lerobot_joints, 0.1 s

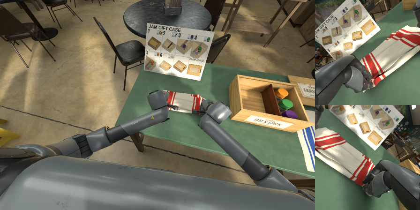R joints 2 39 -39 112 1 -65 56, 498 -196 26, -1 -1 -100, 100 -9 -1, 0, tips 16 38 124, 24 52 125, 6 51 125, -14 43 56. L joints 17 22 -53 100 -3 -69 57, 521 27 29, 0 0 -100, -99 10 0, 0, tips 16 -34 125, 24 -50 125, 6 -49 125, -14 -43 57. Torso joints 746. Base. Head 8 58. Camera 118 10 666, 52 7 -85, 14 -99 0
{"right_j1.pos": 1.8, "right_j2.pos": 38.9, "right_j3.pos": -38.7, "right_j4.pos": 112.2, "right_j5.pos": 0.8, "right_j6.pos": -65.3, "right_j7.pos": 56.4, "right_grip.pos": 0, "right_thumb_x.pos": 16.3, "right_thumb_y.pos": 37.7, "right_thumb_z.pos": 123.6, "right_index_x.pos": 23.9, "right_index_y.pos": 51.8, "right_index_z.pos": 125.2, "right_middle_x.pos": 5.6, "right_middle_y.pos": 50.8, "right_middle_z.pos": 124.8, "right_ring_x.pos": -13.5, "right_ring_y.pos": 42.5, "right_ring_z.pos": 56.5, "left_j1.pos": 17.2, "left_j2.pos": 22.4, "left_j3.pos": -52.8, "left_j4.pos": 99.9, "left_j5.pos": -3.3, "left_j6.pos": -69.1, "left_j7.pos": 56.9, "left_grip.pos": 0, "left_thumb_x.pos": 16.2, "left_thumb_y.pos": -33.8, "left_thumb_z.pos": 124.7, "left_index_x.pos": 23.7, "left_index_y.pos": -50.1, "left_index_z.pos": 124.8, "left_middle_x.pos": 5.6, "left_middle_y.pos": -48.5, "left_middle_z.pos": 125.1, "left_ring_x.pos": -13.5, "left_ring_y.pos": -42.6, "left_ring_z.pos": 56.7, "t1.pos": 745.8, "forward.pos": 0.0, "left.pos": 0.0, "turn_left.pos": 0.0, "pan.pos": 7.9, "tilt.pos": 58.0}

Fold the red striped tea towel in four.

{"right_j1.pos": 1.9, "right_j2.pos": 38.9, "right_j3.pos": -38.7, "right_j4.pos": 112.2, "right_j5.pos": 0.8, "right_j6.pos": -65.4, "right_j7.pos": 56.4, "right_grip.pos": 25, "right_thumb_x.pos": 16.8, "right_thumb_y.pos": 21.4, "right_thumb_z.pos": 123.0, "right_index_x.pos": 25.9, "right_index_y.pos": 72.5, "right_index_z.pos": 125.2, "right_middle_x.pos": 5.6, "right_middle_y.pos": 73.0, "right_middle_z.pos": 124.7, "right_ring_x.pos": -13.5, "right_ring_y.pos": 40.4, "right_ring_z.pos": 62.7, "left_j1.pos": 17.3, "left_j2.pos": 22.4, "left_j3.pos": -52.8, "left_j4.pos": 99.9, "left_j5.pos": -3.2, "left_j6.pos": -69.1, "left_j7.pos": 56.9, "left_grip.pos": 23, "left_thumb_x.pos": 17.2, "left_thumb_y.pos": -21.4, "left_thumb_z.pos": 123.1, "left_index_x.pos": 25.7, "left_index_y.pos": -71.2, "left_index_z.pos": 125.3, "left_middle_x.pos": 5.6, "left_middle_y.pos": -73.4, "left_middle_z.pos": 125.5, "left_ring_x.pos": -13.5, "left_ring_y.pos": -41.5, "left_ring_z.pos": 64.9, "t1.pos": 745.8, "forward.pos": 0.0, "left.pos": 0.0, "turn_left.pos": 0.0, "pan.pos": 7.9, "tilt.pos": 58.0}
